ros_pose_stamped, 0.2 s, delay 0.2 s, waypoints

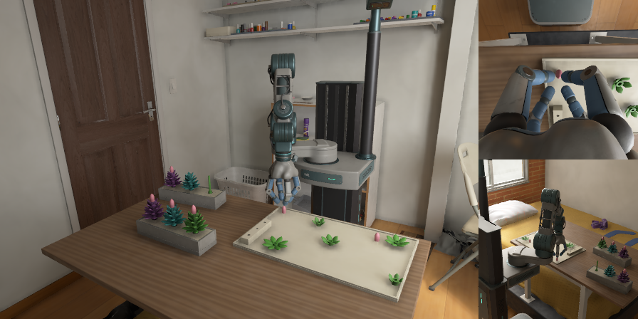R 391 -15 66, 0 -1 -100, 71 70 -1, 24, tips 0 -22 157, 21 0 157, 0 21 157, -23 0 156. Base. Camera 1450 539 601, -78 -55 -30, -57 82 -4
pose: {position: {x: 0.3914, y: -0.0152, z: 0.0658}, orientation: {x: -0.386, y: -0.922, z: 0.003, w: 0.001}}
gripper: {position: 0.0242}
thumb: {thumb_x: 0.0000, thumb_y: -0.0220, thumb_z: 0.1567}
index: {index_x: 0.0208, index_y: 0.0000, index_z: 0.1567}
middle: {middle_x: 0.0000, middle_y: 0.0212, middle_z: 0.1567}
ring: {ring_x: -0.0230, ring_y: 0.0000, ring_z: 0.1565}
base: {forward: 0.0000, left: 0.0000, turn_left: 0.000}

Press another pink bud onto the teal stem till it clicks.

pose: {position: {x: 0.3914, y: -0.0140, z: 0.0599}, orientation: {x: -0.383, y: -0.924, z: 0.000, w: 0.002}}
gripper: {position: 0.0250}
thumb: {thumb_x: 0.0000, thumb_y: -0.0222, thumb_z: 0.1565}
index: {index_x: 0.0211, index_y: 0.0000, index_z: 0.1567}
middle: {middle_x: 0.0000, middle_y: 0.0215, middle_z: 0.1568}
ring: {ring_x: -0.0227, ring_y: 0.0000, ring_z: 0.1564}
base: {forward: 0.0002, left: 0.0000, turn_left: -0.001}
